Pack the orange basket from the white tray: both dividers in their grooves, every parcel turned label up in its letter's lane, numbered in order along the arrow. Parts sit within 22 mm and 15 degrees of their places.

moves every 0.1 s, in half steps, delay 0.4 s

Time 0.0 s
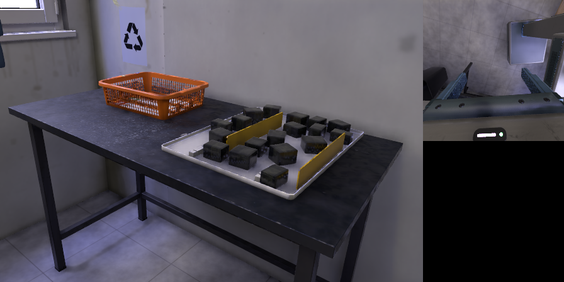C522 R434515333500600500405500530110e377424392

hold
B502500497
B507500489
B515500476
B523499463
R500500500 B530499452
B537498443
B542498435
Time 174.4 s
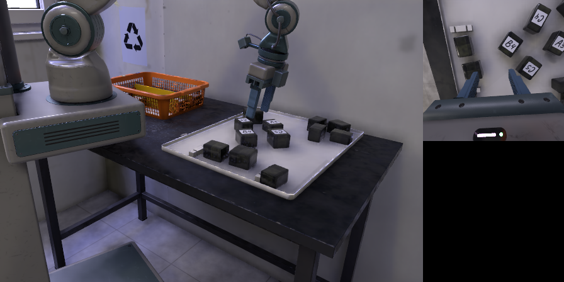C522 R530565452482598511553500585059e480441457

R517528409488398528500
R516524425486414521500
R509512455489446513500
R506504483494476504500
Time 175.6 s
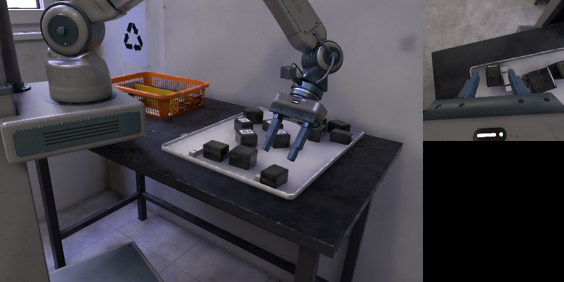C522 R536575417459581459430500572051e500464451

R499510497500500500500
R500502500
hold
R500500500500500500484
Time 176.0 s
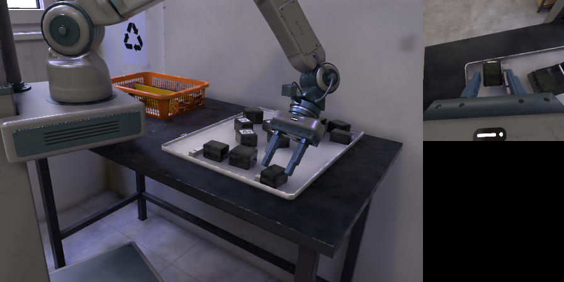C522 R537585417456577453428501569051e506473455

hold
hold
hold
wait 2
R500496500
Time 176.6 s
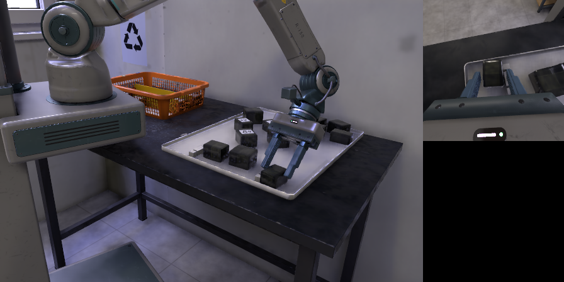C522 R537586417456577453428501569051e506474455

R500472500506496494494
R501442503518488485500
R502416513536478470500
R505410529552470461500
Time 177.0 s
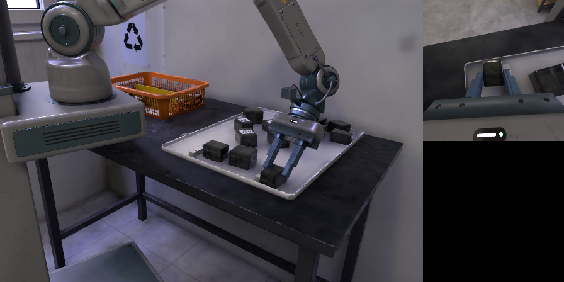C522 R537586417456577453428501569039e506474455

R511436548564466457500
R516470565572462457500
R519494574577460461500e435474388
R518498576580460464500e456504383
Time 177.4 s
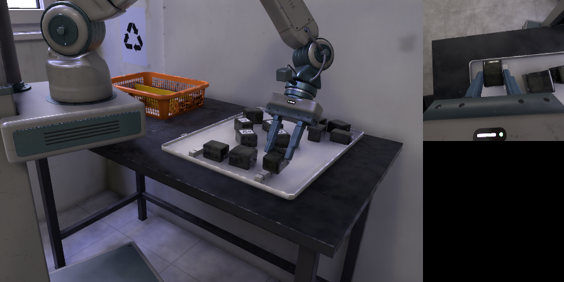C522 R537574419472589463421500561039e498461451

R518510576584460472500e477548359
R519524572586460477500e494602329
R517550555582464482500e509648327
R510578533570470486500
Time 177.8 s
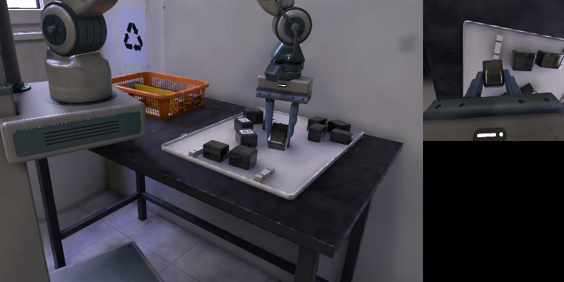C522 R539568432503600509407499537039e479445432

R503584516551478494500
R502566507532488499500
R501536503515494499500
hold
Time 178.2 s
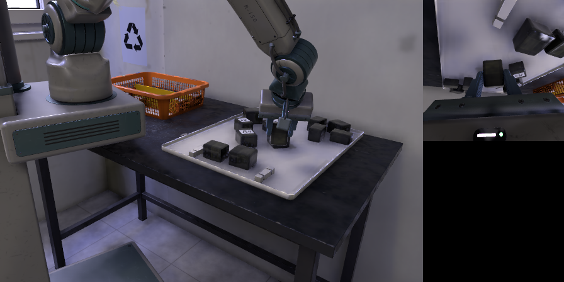C522 R542575445506578562401500511039e478461402

hold
R499508502472500501510
R499510504442500503500
R499506508418500503500
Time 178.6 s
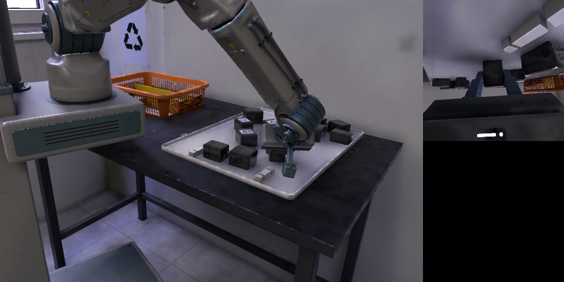C522 R543585446501564577400500502039e481486389

R498502506408500504500e544378678
R499498504408500502500e538406689
R501498504413500501500e535438692
R501498504415500502500e533468696
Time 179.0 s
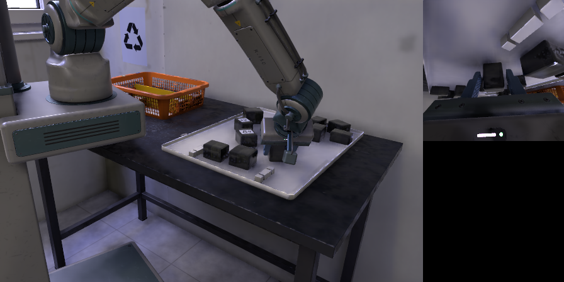C522 R543587446500581559400499502049e484477396

R501500504414500504500e532500687
R499500504410500503500e531528674
R499502502408500502500
R501500503411500501500
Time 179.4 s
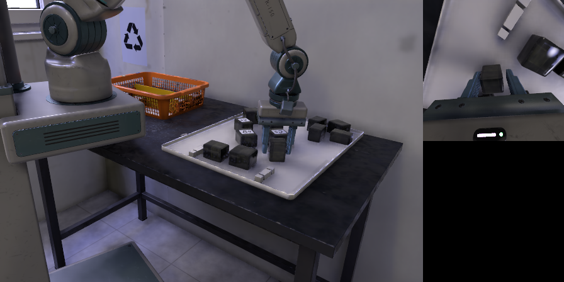C522 R542587447499600502400499502049e492458432

R503498503437500499500
hold
R499498496492500499500
hold
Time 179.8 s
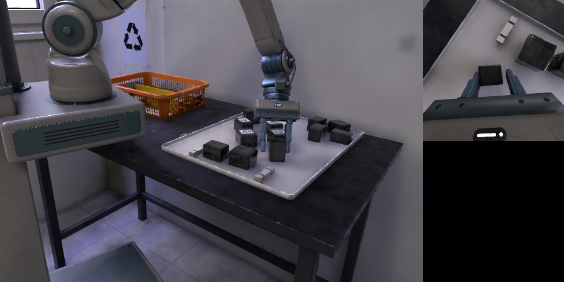C522 R542587448498583444400499503049e498462467

R501500503498498499487
R500498500500500500500
hold
hold
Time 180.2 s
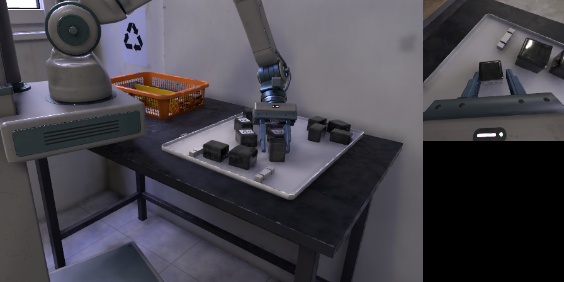C522 R542587448498570429400500503049e500470482

R500500500502500501495
R500490500523500500500
R500478500556500498500
R499474497581500499500
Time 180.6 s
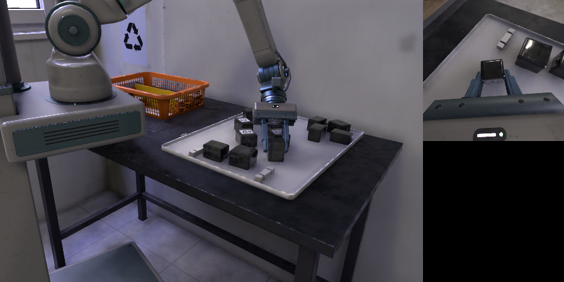C522 R543587448498570429400500503040e500470482

R498480499594500499500e460428334
R499492502594500497500e464460331
R501500503591502496500e471496323
R503508499591502496500e474534307
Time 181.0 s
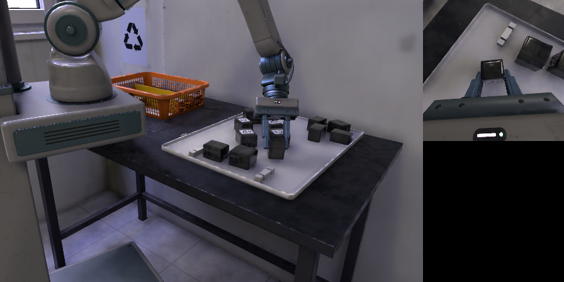C522 R542584448498585447400500502040e498463474

R503516499596502497500e477574299
R502520501597500496500e472612295
R504518501582500495500e471622329
R504512499561502494500e473606378
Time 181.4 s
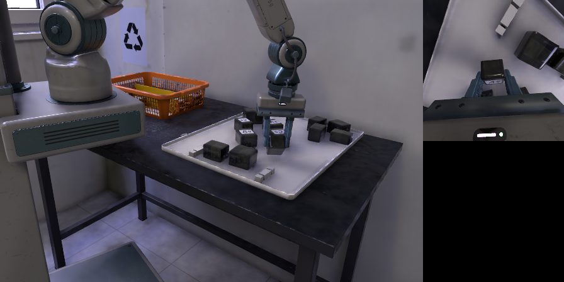C522 R542584449499600508400499502040e491454440

R502506501533502497500e484564437
hold
R499500502502500501500
hold
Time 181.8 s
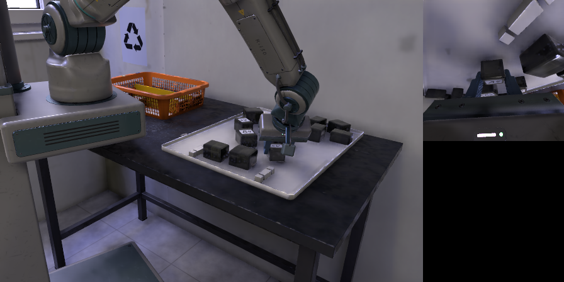C522 R542587448500578563400499501040e487473403

hold
R498502499478500501510
R498502499455500501500
R499500502429500503500
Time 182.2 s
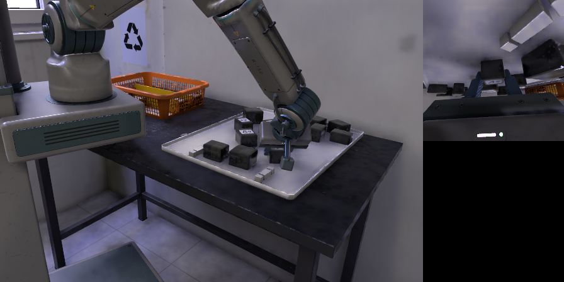C522 R542588449501571570400500502040e485481395

R499498497416500503500e537394678
R501494498415500502500e530418686
R501494498425500502500e524450669
R503496499453500501500
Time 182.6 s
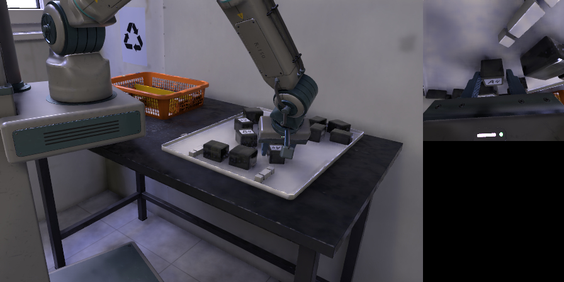C522 R542588448501584554400500502050e487474402

hold
hold
R499500496
R499500502500500500487
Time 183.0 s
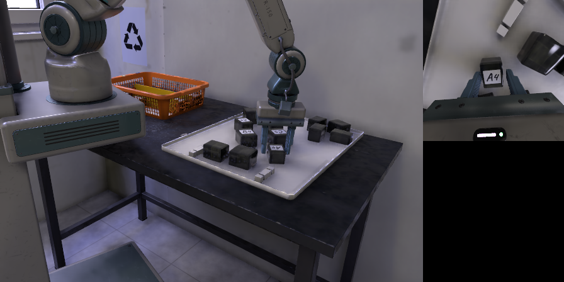C522 R542588448500600504400500502050e493457436

hold
hold
hold
R499494502500498500500
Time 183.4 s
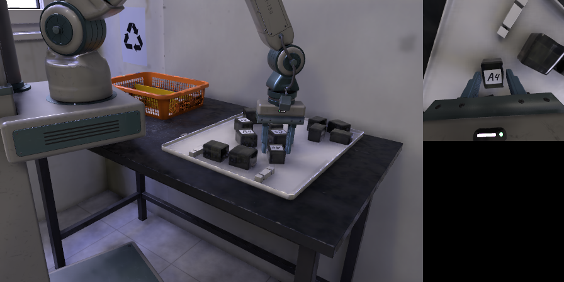C522 R542587448500600500400500503050e493456442

R491462514500492500496
R481428531500482500500
R458424566498464499500
R439444595500448500500
R429466617499438502500
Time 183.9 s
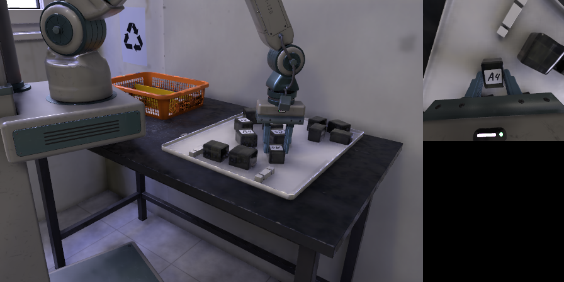C522 R542587448500600500400500502040e493456442

R427474619499434502500
R426478620500434500500
R427478619500434500500
R425478618500436500500
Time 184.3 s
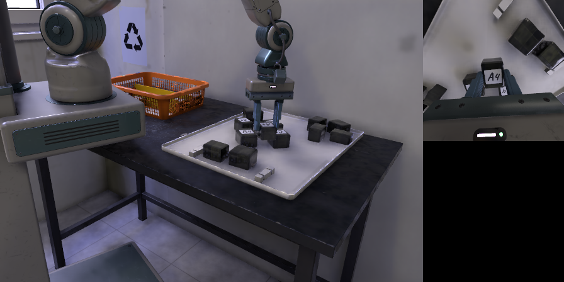C522 R535574460501600500402500479040e484445447

R425478618501436503500
R426478620501434503500
R427478619500434500500
R427480619500434500500
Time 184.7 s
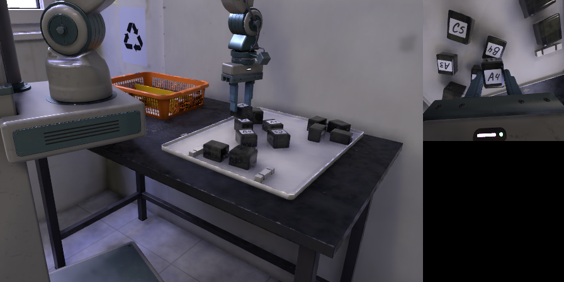C522 R519569484501600499422500437040e477439457

R425478618500436500500
R427478619501436503500
R426478620501436503500
R427480619502434501500
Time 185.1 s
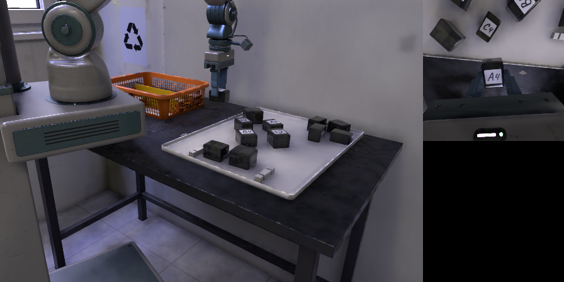C522 R504565508500600499459499409040e472437466

R427480619500434500500
R425478618500436500500
R427478619500436500500
R427480619502434501500
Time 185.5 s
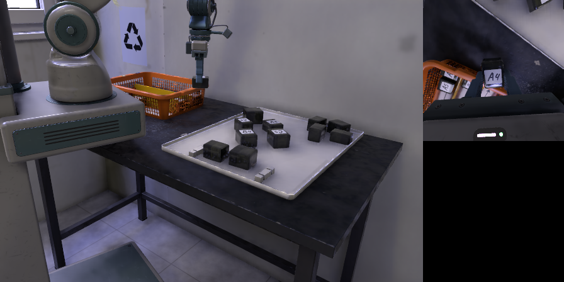C522 R489561533500600499504499400040e471438476

R428490615502436501500
R436524605502442501500
R446562587500452500500
R466590554500472500500
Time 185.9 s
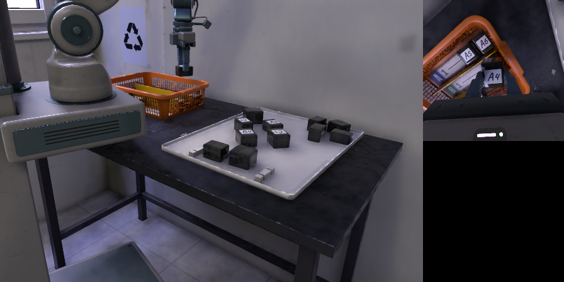C522 R474556557501600499548498412040e472443489

R486592523502488501500
R499560502
hold
hold
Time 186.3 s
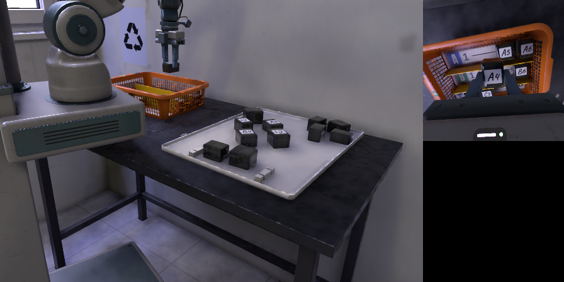C522 R460560578501600499580499439040e474455506

hold
hold
hold
R503534499
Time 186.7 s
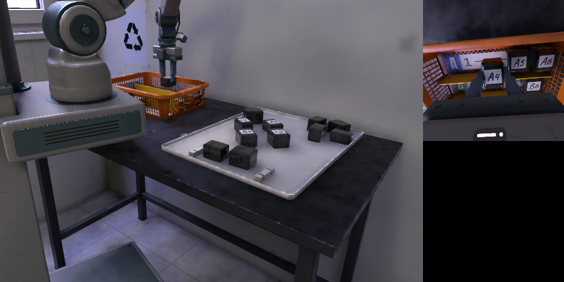C522 R459573581500600499583499444040e475462513

R504566499
R504576501
R502556501501500498500
R512532489
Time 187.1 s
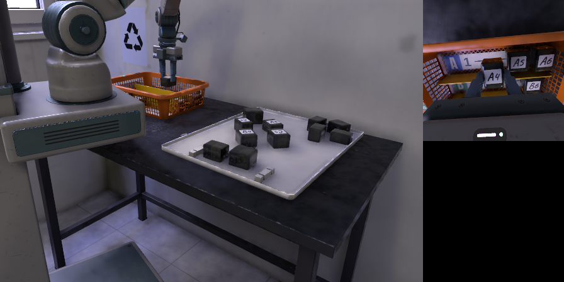C522 R459573581501600500583499444040e475462513

R520514484
R517504487
hold
R500500500
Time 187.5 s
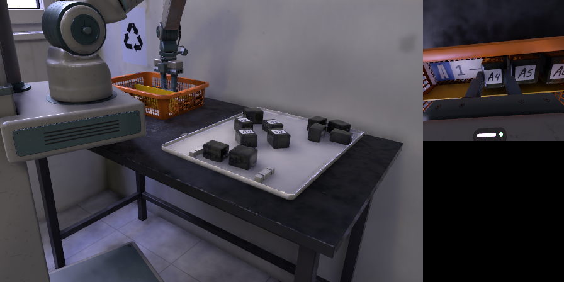C522 R459587581501600500583499444040e476469518

hold
R500500500500500500510
R500500500500500500503
R501494498
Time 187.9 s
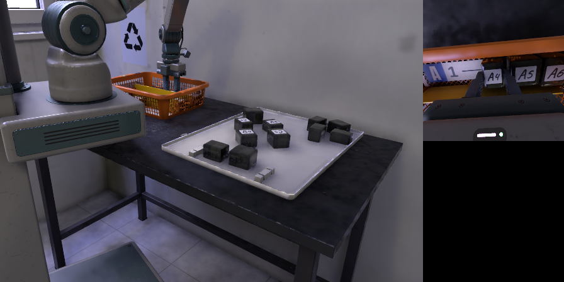C522 R462587579501600500583499444040e477470517

R500458500
R501414498500502500500
R507384486503510499500
R514380465503522497500
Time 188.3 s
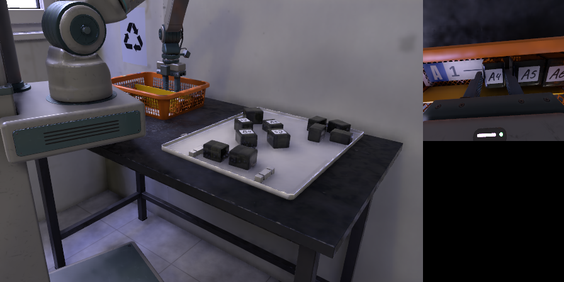C522 R462587579501600500583499444043e477470517

R529410430507544492500
R542450398511564487500
R551486378512576485500
R552502374510580482500
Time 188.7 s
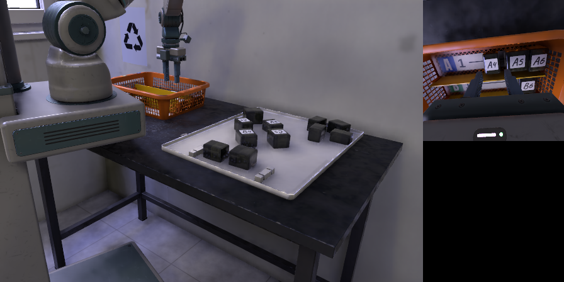C522 R463570577502600501580499440043e476461510

R553510372507582481500
R553510372503582480500
R553510372499582478500
R553510372496582480500
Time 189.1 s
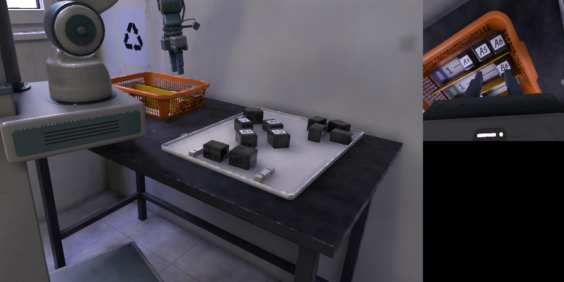C522 R472561556512599505545499411043e466442494

R553512372495582479500
R555512373492582480500
R555512373488582481500e521510501
R555510373485582482500e534516501
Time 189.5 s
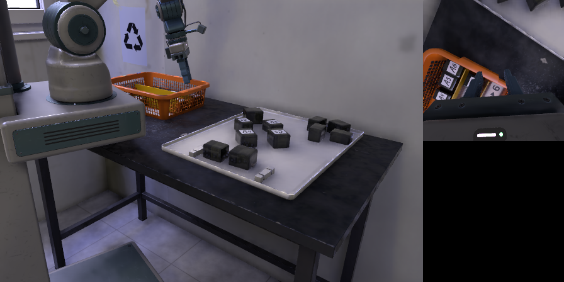C522 R483563530527596496489499401043e454433488

R555512371484582486500e544520502
R553510372483582488500
R553510372480582491500
R553510372479580493500
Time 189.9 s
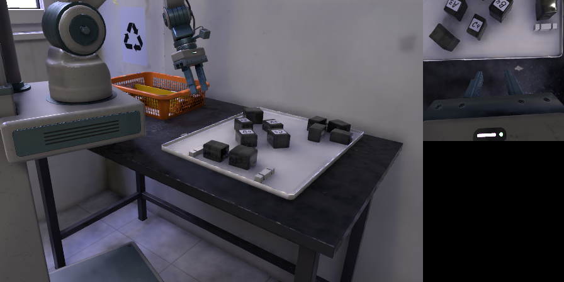C522 R493565505532591474436500423043e453432487

R555512373479580495500
R554512370477580498500
R553512372478582503500
R552514376482578504500
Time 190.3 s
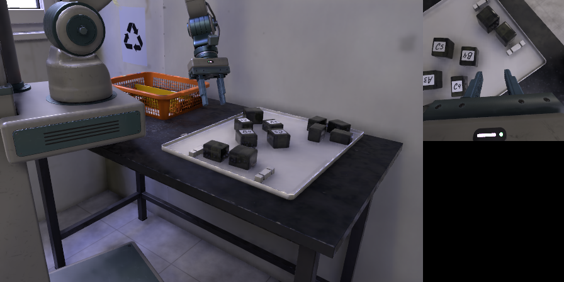C522 R504567478515584449404500471043e464437487

R544524397485564505500
R531532424488548504500
R516524461493526502500
hold
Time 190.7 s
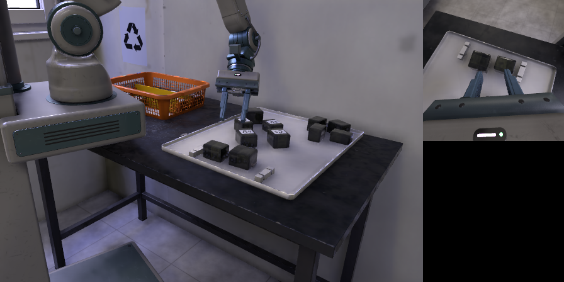C522 R516570452481575437404500528043e481448483

hold
hold
hold
hold
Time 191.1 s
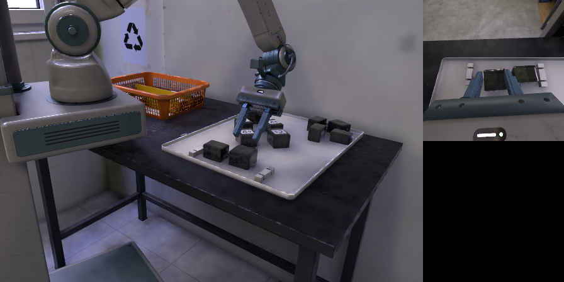C522 R521574439461570440416500555043e495460476

R500500500500500500520
hold
hold
hold
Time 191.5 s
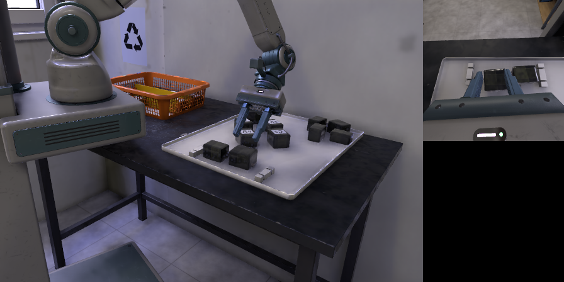C522 R521574439462570440416501554043e495460476

R500516500
R500546500
R501566503
R499564502
R499542502
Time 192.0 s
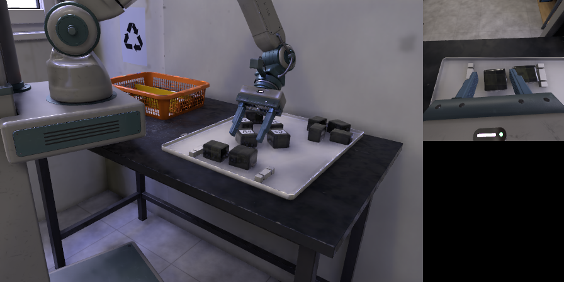C522 R521574439462570440416501555063e495460476

R500520500
hold
R500500500502500501500
hold
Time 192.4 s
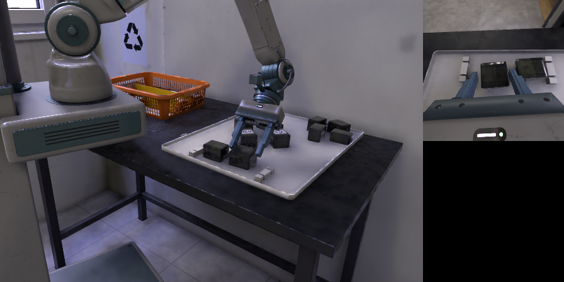C522 R521585439462570440416501555063e500468477

hold
R500500500500500500487
hold
hold
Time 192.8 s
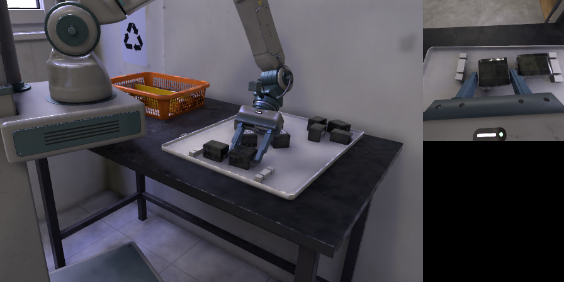C522 R521588440462571440416500554063e501470477

hold
R500484500508496494500
R504456501524490485494
R518436504548482472500
